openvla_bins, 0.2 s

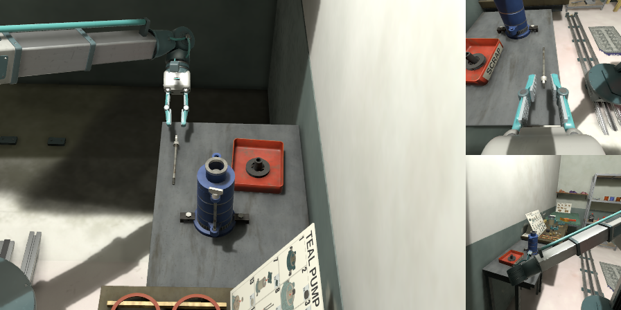R -152 -93 1745, 0 97 -23, -100 -1 -4, 26. Base. Camera 1252, 4 -68 -73

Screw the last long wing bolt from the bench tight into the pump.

128 138 131 128 128 128 69 128 128 128
